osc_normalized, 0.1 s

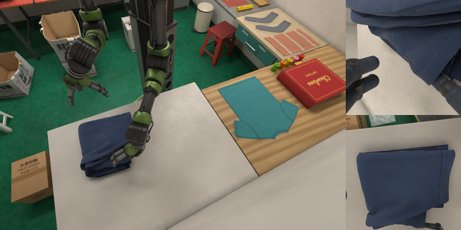R 391 76 254, 0 0 -100, -90 44 0, 126, tips 0 -75 146, 12 74 147, -12 74 147. L 488 333 78, 69 -26 -67, -63 24 -74, 55, tips 0 37 146, 12 -35 147, -12 -35 146. Base. Camera 504 617 865, -41 -28 -87, -63 77 5

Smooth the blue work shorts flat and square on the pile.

[0.000, 0.000, 0.000, 0.000, 0.000, 0.000, -1.00, 0.000, 0.000, 0.000, 0.000, 0.000, 0.000, 0.000, 0.000, 0.000, -0.001, -0.007, -0.003, 0.000, 0.000, 0.000, 0.15, 0.000, 0.000, 0.000, 0.000, 0.000, 0.000, 0.000, 0.000, 0.000, 0.000, 0.000, 0.000]
